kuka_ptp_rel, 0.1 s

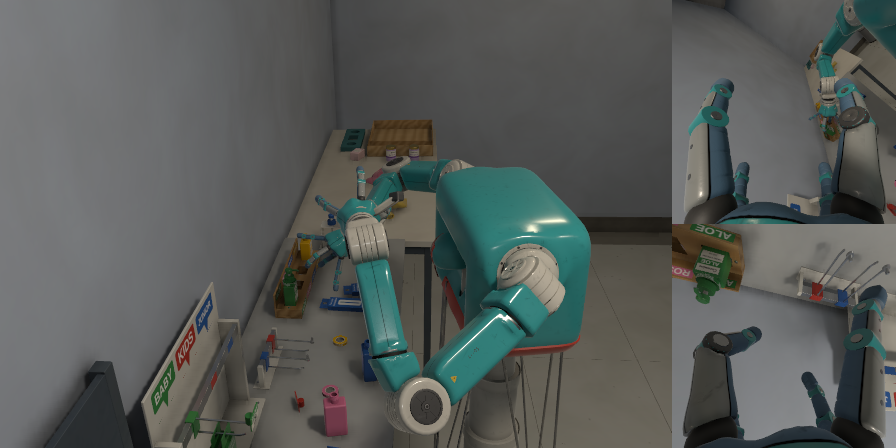R joints 33 72 -48 140 22 -77 26, 437 -304 1079, 75 -4 -66, 44 78 45, 66, tips 0 -40 123, 92 0 112, 0 39 124, -96 0 109. L joints 52 41 -7 126 -74 58 -110, 346 69 1420, 3 -100 -7, -97 -1 -22, 126, tips 0 73 123, 73 0 123, 0 -73 123, -73 0 123. Torso joints 589. Base. Camera 430 1286 1956, -3 -90 -43, -100 6 -5

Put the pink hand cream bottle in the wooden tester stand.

R: PTP_REL {A1 0.83, A2 -4.51, A3 0.57, A4 -2.76, A5 -0.54, A6 0.06, A7 4.03}
R: GRIP(75.5)
